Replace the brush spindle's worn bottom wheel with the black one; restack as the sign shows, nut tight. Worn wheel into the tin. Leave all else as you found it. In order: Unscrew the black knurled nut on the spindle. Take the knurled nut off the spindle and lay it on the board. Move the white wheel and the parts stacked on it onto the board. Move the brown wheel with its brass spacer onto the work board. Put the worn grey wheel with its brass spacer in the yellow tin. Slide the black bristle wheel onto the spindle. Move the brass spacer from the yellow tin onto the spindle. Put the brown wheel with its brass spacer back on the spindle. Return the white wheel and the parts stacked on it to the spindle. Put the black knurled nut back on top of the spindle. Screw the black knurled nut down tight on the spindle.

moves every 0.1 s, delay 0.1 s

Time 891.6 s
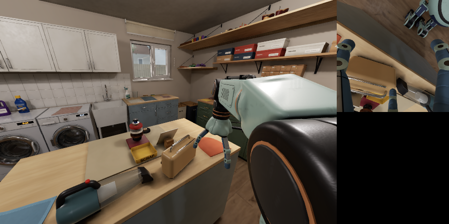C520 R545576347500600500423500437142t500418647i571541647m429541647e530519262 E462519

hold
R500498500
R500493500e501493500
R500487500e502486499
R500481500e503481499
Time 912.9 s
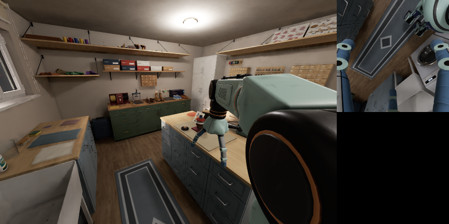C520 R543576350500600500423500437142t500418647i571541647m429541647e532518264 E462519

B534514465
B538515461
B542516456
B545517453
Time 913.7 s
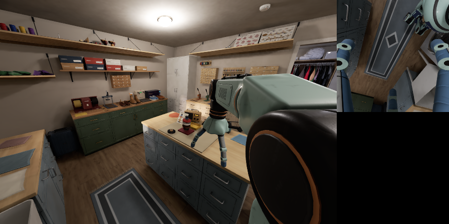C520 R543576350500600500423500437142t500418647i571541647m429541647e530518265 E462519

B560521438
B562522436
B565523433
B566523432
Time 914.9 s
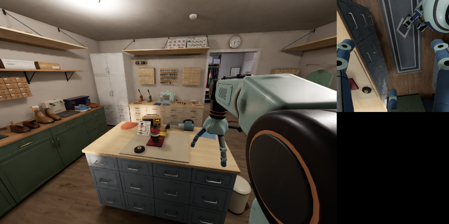C520 R543576350500600500423500437142t500418647i571541647m429541647e531518265 E462519

B570524428
B569524429
B567524431
B566523432
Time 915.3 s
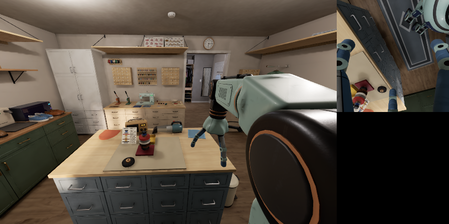C520 R543576350500600500423500437142t500418647i571541647m429541647e534518263 E462519

B563522435
B562522436
B559521440
B557521441
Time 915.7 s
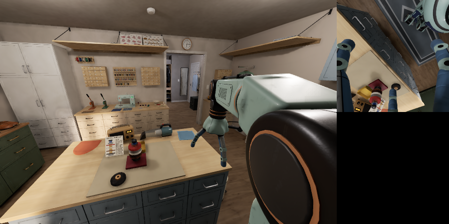C520 R543576350500600500423500437142t500418647i571541647m429541647e531518264 E462519

B555520443
B552519446
B548518450
B545517453
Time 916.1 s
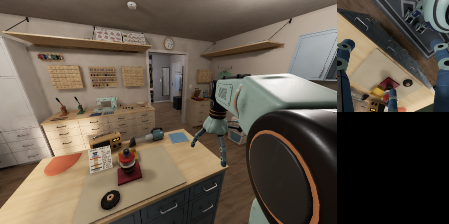C520 R543576350500600500423500437142t500418647i571541647m429541647e534518263 E462519

B541516457
B537514461
B534513466
B530512469
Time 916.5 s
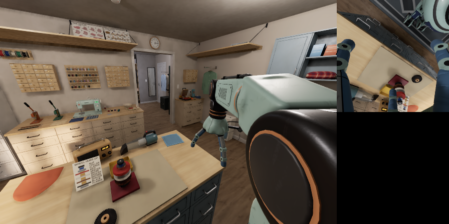C520 R543576350500600500423500437142t500418647i571541647m429541647e533518263 E462519

B526510473
B521508478
B517507483
B512506487
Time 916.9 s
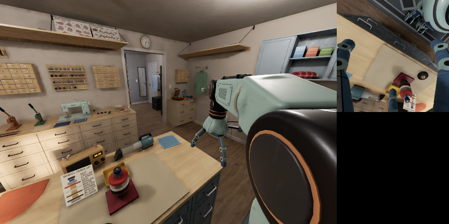C520 R543576350500600500423500437142t500418647i571541647m429541647e532518264 E462519

B508504491
hold
hold
hold
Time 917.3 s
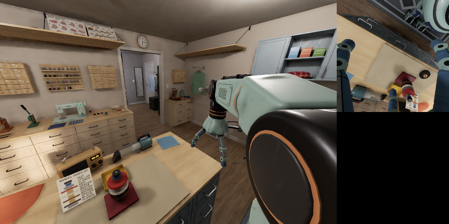C520 R543576350500600500423500437142t500418647i571541647m429541647e531518264 E462519

hold
hold
hold
hold
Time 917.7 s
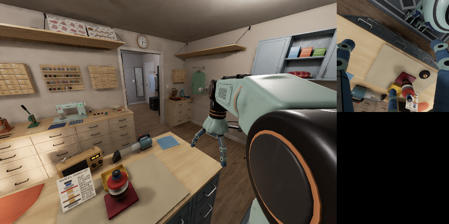C520 R543576350500600500423500437142t500418647i571541647m429541647e531518264 E462519

hold
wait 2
E512512
E539539
E571571
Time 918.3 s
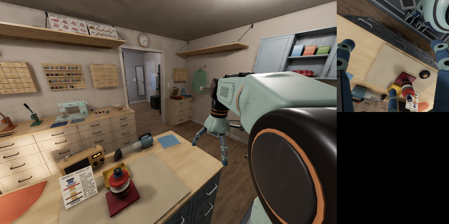C523 R550575347500600500419500441142t500418647i571541647m429541647e533516263 E465522

E596595
E604603
E589588
E557557
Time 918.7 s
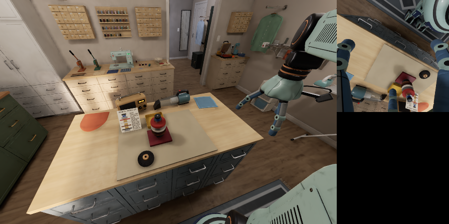C543 R589567324500600500404500473142t500418647i571541647m429541647e544508251 E485543

hold
hold
hold
hold
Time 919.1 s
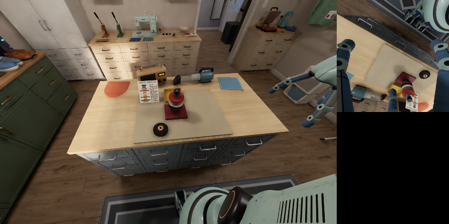C551 R602564312500600500401500487142t500418647i571541647m429541647e546505246 E494551

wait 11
R492503506500503500500t500505500i495497500m505497500
R482506514500506500500t500512500i490494500m510494500
R472510523500510500500t500511500i490494500m510494500
R465513529500513500500t500509499i491495499m509495499
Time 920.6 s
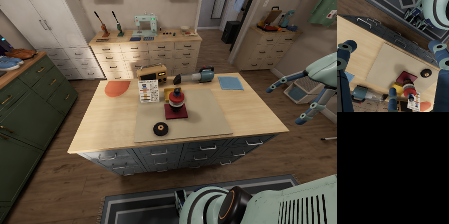C551 R597566316500600500400500494130t500427647i563536647m437536647e547505246 E494551

R461515532500515500500t500506500i491495500m509495500
R460515532500515501500t500505500i490495500m510495500
R459515533501515501500t500506500i490494500m510494500
R460514532501515500500t500507500i490494500m510494500
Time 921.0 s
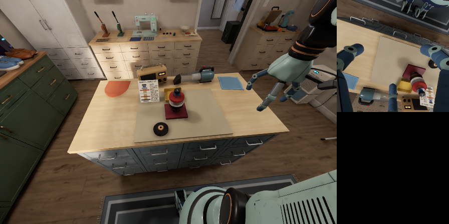C551 R583571327500600499401501513110t500434647i553531647m447531647e549505248 E494551

R460515532501515501500t500508500i490494500m510494500
R461515532501514501500t500508500i490494500m510494500
R461515532501514501500t500508500i490494500m510494500
R461514532501515501500t500509500i490494500m510494500
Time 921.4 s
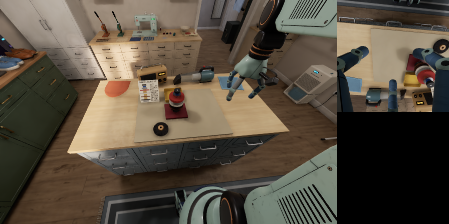C551 R565577341501600499406501534085t500444647i541524647m459524647e551506256 E494551

R461515532500515501500t500509500i495497500m505497500
R460515532500515501500t500511500i496498500m504498500
R460515532501514500500t500512500
R461515532501514500500t500503499i493496498m507496498
